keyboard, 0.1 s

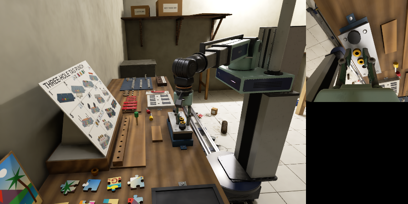R 116 360 665, 1 100 2, -96 1 30, 31. Base. Camera 443, -1 37 93, 100 3 0

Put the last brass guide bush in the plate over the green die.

> r16
